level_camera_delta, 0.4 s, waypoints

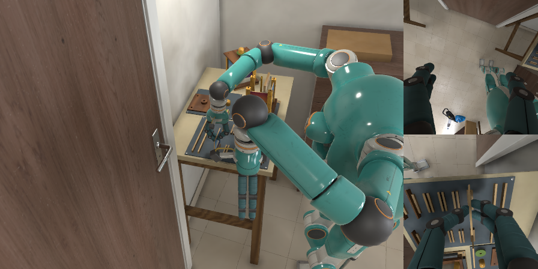R 6 1024 1141, -6 100 2, -95 -7 30, 0, tips 0 -9 144, 12 7 146, -12 7 146. L 70 694 582, 0 100 1, 7 -1 100, 126, tips 0 75 145, 12 -74 147, -12 -74 147. Base. Camera 1111, -4 66 75, 100 5 0

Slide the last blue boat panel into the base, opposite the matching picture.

R517430530498527499500t500510495i500492496m500492497 L500499500499500500500 B500500500
